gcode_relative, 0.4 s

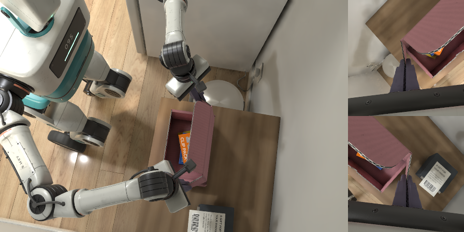R 613 -264 171, 29 16 -94, 71 -70 9, 2. L 564 5 172, 35 -6 -93, -40 -91 -10, 2. Base. Camera 600 -348 1262, -8 24 -97, 94 35 1

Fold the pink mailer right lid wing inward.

T1 G91 G1 X-8.6 Y11.9 Z-0.8 A2.4 B0.8 C-15.3 S0.0
T2 G91 G1 X-3.9 Y-14.1 Z-0.7 A-2.5 B0.0 C15.1 S0.0
